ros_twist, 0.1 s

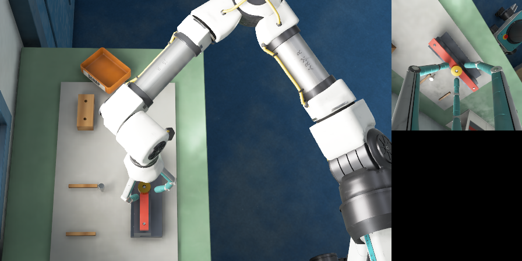R 471 -311 94, 0 0 -100, -19 98 0, 46, tips 0 -29 200, 26 15 200, -25 14 200. Base. Camera 540 180 1544, -13 -39 -91, -98 18 7

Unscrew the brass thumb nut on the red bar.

twist: {linear: {x: -0.004, y: -0.001, z: -0.002}, angular: {x: 0.01, y: 0.00, z: 0.04}}
gripper: {position: 0.044}
thumb: {thumb_x: 0.000, thumb_y: 0.030, thumb_z: 0.000}
index: {index_x: -0.031, index_y: -0.014, index_z: 0.001}
middle: {middle_x: 0.032, middle_y: -0.017, middle_z: 0.002}
cmd_vel: {linear: {x: 0.000, y: 0.000}, angular: {z: 0.00}}
